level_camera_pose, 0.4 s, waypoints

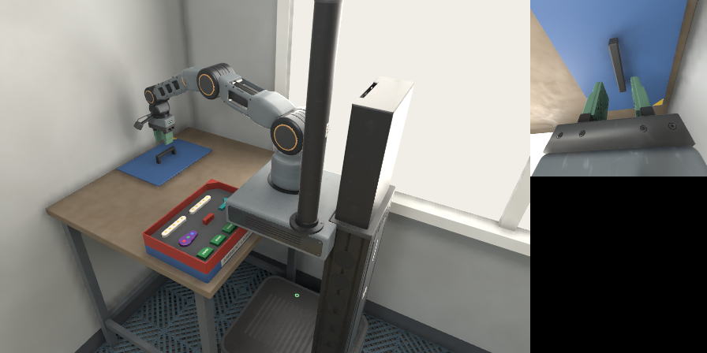R -397 685 1310, 0 100 0, -86 0 50, 38. Base. Camera 1606, 1 55 84, 100 -1 0
R401671578500600500414500550038 B500500500

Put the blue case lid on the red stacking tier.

R401689577
